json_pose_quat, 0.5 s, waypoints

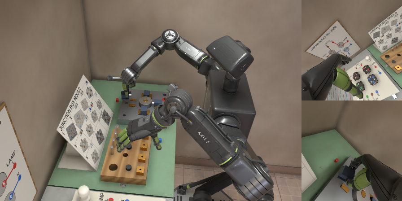R 517 -312 122, -1 0 -100, 19 -98 0, 28, tips 15 25 124, 23 68 125, 7 68 125, -10 42 56, -22 42 51. L 352 389 471, 0 0 -100, -100 0 0, 96, tips 15 12 123, 21 -106 124, 4 -106 125, -13 -107 122, -28 -104 102. Base. Camera 278 1019 1173, 6 -77 -63, -99 -10 3
{"right": {"position": [0.517, -0.312, 0.122], "rotation": [0.000, -0.995, -0.095, 0.003], "gripper": 0.028, "thumb": [0.015, 0.025, 0.124], "index": [0.023, 0.068, 0.125], "middle": [0.007, 0.068, 0.125], "ring": [-0.010, 0.042, 0.056], "little": [-0.022, 0.042, 0.051]}, "left": {"position": [0.352, 0.389, 0.471], "rotation": [0.001, 0.707, -0.707, 0.000], "gripper": 0.096, "thumb": [0.015, 0.012, 0.123], "index": [0.021, -0.106, 0.124], "middle": [0.004, -0.106, 0.125], "ring": [-0.013, -0.107, 0.122], "little": [-0.028, -0.104, 0.102]}, "base": [0.000, 0.000, 0.000]}

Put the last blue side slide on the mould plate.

{"right": {"position": [0.521, -0.316, 0.093], "rotation": [-0.002, -0.994, -0.108, 0.000], "gripper": 0.013, "thumb": [0.017, 0.053, 0.115], "index": [0.022, 0.053, 0.121], "middle": [0.006, 0.053, 0.119], "ring": [-0.010, 0.043, 0.055], "little": [-0.021, 0.042, 0.051]}, "left": {"position": [0.352, 0.390, 0.471]}}
